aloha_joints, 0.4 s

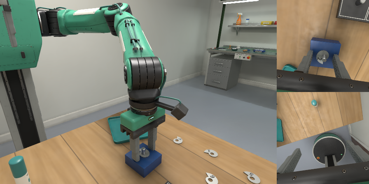R joints 106 16 -87 87 -75 98 -107, 578 4 316, 0 0 -100, 0 -100 0, 110. L joints 93 26 -119 53 109 -70 33, 774 292 42, 1 1 -100, 17 -99 -1, 48. Torso joints 623. Camera 1067 82 346, -78 51 -36, 55 83 0
[1.625, 0.451, -2.074, 0.925, 1.899, -1.219, 0.574, 0.44, 1.848, 0.277, -1.518, 1.521, -1.312, 1.710, -1.870, 1.00, 0.623]

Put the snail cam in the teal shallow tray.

[1.626, 0.455, -2.074, 0.933, 1.894, -1.212, 0.580, 0.00, 1.847, 0.276, -1.518, 1.520, -1.312, 1.710, -1.871, 1.00, 0.623]
